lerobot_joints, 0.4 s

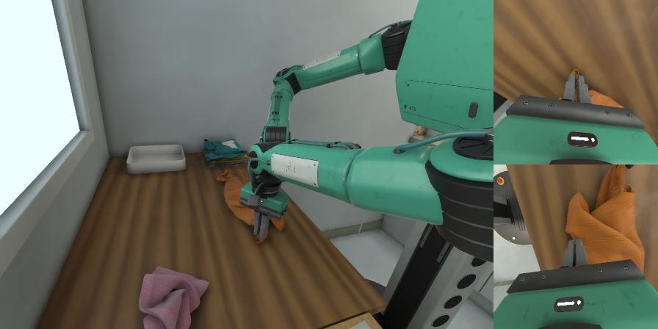R joints 59 46 -98 109 65 -55 -31, 455 -147 812, -1 28 -96, 99 14 3, 3. L joints 66 14 -99 84 68 -74 124, 536 -13 819, -1 0 -100, 75 -66 0, 6. Torso joints 741. Base. Camera 697 457 1227, -21 -89 -41, -98 19 8
{"right_j1.pos": 59.5, "right_j2.pos": 45.8, "right_j3.pos": -98.1, "right_j4.pos": 108.9, "right_j5.pos": 65.3, "right_j6.pos": -55.1, "right_j7.pos": -31.2, "right_grip.pos": 3, "left_j1.pos": 66.2, "left_j2.pos": 13.7, "left_j3.pos": -99.2, "left_j4.pos": 84.3, "left_j5.pos": 67.8, "left_j6.pos": -73.8, "left_j7.pos": 124.3, "left_grip.pos": 5, "t1.pos": 741.0, "forward.pos": 0.0, "left.pos": 0.0, "turn_left.pos": 0.0}

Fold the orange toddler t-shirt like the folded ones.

{"right_j1.pos": 63.5, "right_j2.pos": 48.3, "right_j3.pos": -95.7, "right_j4.pos": 112.6, "right_j5.pos": 69.2, "right_j6.pos": -59.1, "right_j7.pos": -31.9, "right_grip.pos": 0, "left_j1.pos": 66.1, "left_j2.pos": 13.7, "left_j3.pos": -99.2, "left_j4.pos": 84.3, "left_j5.pos": 67.8, "left_j6.pos": -73.8, "left_j7.pos": 124.3, "left_grip.pos": 7, "t1.pos": 741.2, "forward.pos": -0.1, "left.pos": 0.0, "turn_left.pos": 0.0}
